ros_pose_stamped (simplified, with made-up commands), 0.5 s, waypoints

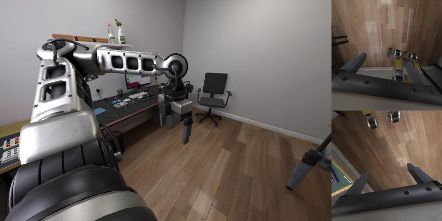R 402 -30 1071, 0 0 -100, 0 100 0, 110. L 296 314 1081, 0 0 -100, 0 -100 0, 110. Base. Head 54 27. Camera 93 75 1317, 52 72 -45, 81 -58 0
right_pose: {position: {x: 0.4023, y: -0.0301, z: 1.0711}, orientation: {x: 0.000, y: 1.000, z: 0.000, w: 0.001}}
right_gripper: {position: 0.1100}
left_pose: {position: {x: 0.2959, y: 0.3137, z: 1.0809}, orientation: {x: 1.000, y: 0.001, z: 0.001, w: 0.000}}
left_gripper: {position: 0.1100}
base: {forward: 0.0000, left: 0.0000, turn_left: 0.000}
head: {pan: 0.950, tilt: 0.470}

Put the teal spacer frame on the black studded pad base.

right_pose: {position: {x: 0.4025, y: -0.0314, z: 1.0710}, orientation: {x: 0.000, y: 1.000, z: 0.000, w: 0.000}}
left_pose: {position: {x: 0.2967, y: 0.3131, z: 1.0809}, orientation: {x: 1.000, y: 0.001, z: 0.001, w: 0.000}}
base: {forward: 0.0525, left: -0.0048, turn_left: -0.187}
head: {pan: 0.947, tilt: 0.470}
